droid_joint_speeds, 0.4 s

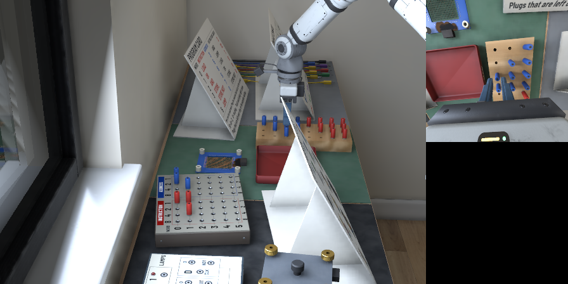R joints 50 51 86 0 42 -43, 458 -470 90, 1 0 -100, -11 -99 0, 18. Torso joints 512. Base. Camera 703 1344 880, -1 -90 -43, -100 2 0

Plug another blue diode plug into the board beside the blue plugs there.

[0.00, 0.00, 0.00, 0.01, 0.00, 0.01, 0.84, 0.000, 0.000, 0.000, 0.000]
